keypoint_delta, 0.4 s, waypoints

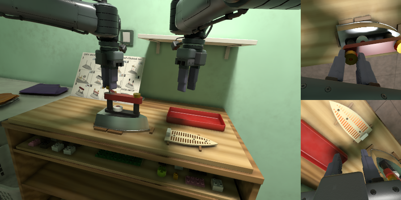R 132 117 522, 0 100 0, -76 0 -65, 42. L -142 141 575, 0 100 0, 83 0 -56, 26. Base. Camera 321, 2 31 95, 100 -7 0

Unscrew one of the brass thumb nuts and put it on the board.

R463500505 L472466512476501511526501490 B500500500
